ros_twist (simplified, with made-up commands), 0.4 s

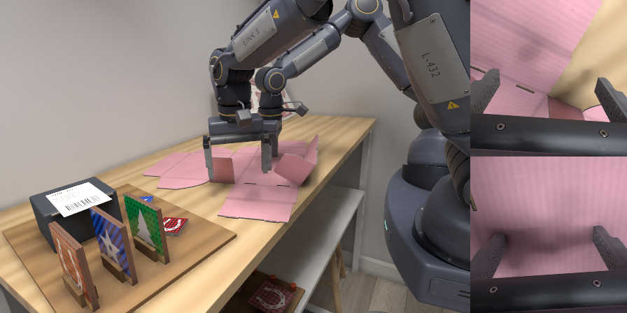R 480 -61 15, 1 0 -100, -14 99 0, 100. L 486 154 64, 4 -8 -100, 86 52 0, 110. Base. Camera 227 693 303, 42 -85 -33, -91 -42 -6

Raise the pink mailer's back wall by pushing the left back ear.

right_twist: {linear: {x: 0.000, y: 0.000, z: 0.000}, angular: {x: 0.00, y: 0.00, z: 0.00}}
right_gripper: {position: 0.100}
left_twist: {linear: {x: 0.083, y: -0.022, z: -0.012}, angular: {x: 0.18, y: 0.07, z: -0.83}}
left_gripper: {position: 0.110}
cmd_vel: {linear: {x: 0.000, y: 0.000}, angular: {z: 0.000}}
